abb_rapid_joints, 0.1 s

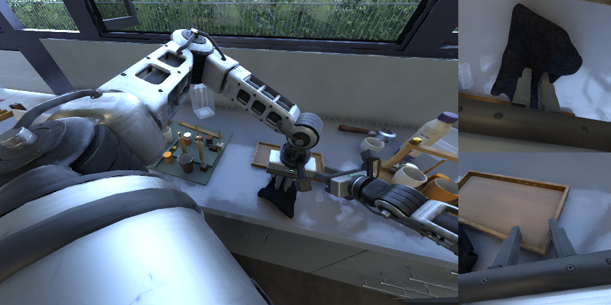R joints 80 19 -109 82 -125 12 29, 540 84 30, 41 73 -55, 88 -48 2, 41. L joints 100 39 -116 114 -91 68 -76, 386 143 36, 1 -1 -100, -51 86 -1, 12. Torso joints 414. Base. Head 48 45. Camera 93 60 439, 48 52 -71, 74 -67 0
T_ROB_R: MoveAbsJ [79.6,19.0,-108.8,82.5,-124.6,11.6,28.6], vmax, fine, tool0;
T_ROB_R: g_MoveTo 41.1;
T_ROB_L: MoveAbsJ [99.8,39.0,-116.3,114.0,-91.2,68.1,-75.9], vmax, fine, tool0;
T_ROB_L: g_MoveTo 11.6;
Set_torso [413.8];
Set_base [0.0,0.0,0.0];
Set_head [47.6,45.0];

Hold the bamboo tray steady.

T_ROB_R: MoveAbsJ [80.4,17.7,-111.8,81.1,-121.3,10.7,28.2], vmax, fine, tool0;
T_ROB_R: g_MoveTo 41.0;
T_ROB_L: MoveAbsJ [98.2,38.7,-116.9,112.7,-92.6,67.0,-76.1], vmax, fine, tool0;
T_ROB_L: g_MoveTo 6.1;
